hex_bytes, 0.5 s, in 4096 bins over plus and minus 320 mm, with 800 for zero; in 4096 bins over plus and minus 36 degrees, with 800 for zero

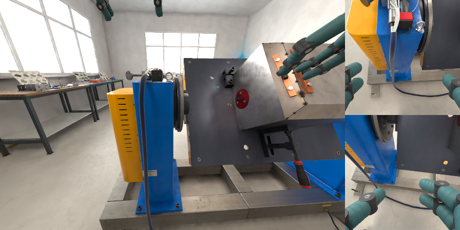R 263 -8 260, -17 75 64, 97 0 25, 46, tips 0 -32 146, 12 31 147, -12 31 147. L -97 -145 351, 4 76 64, 100 -2 -4, 109, tips 0 64 146, 12 -63 147, -12 -62 147. Base. Head 0 20. Camera 1066, 0 34 94, 100 0 0

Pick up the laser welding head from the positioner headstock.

800800800800800800A2B80080080080080080080080080080080080080080080021A800800800800800800800800800B1F7EB861800800
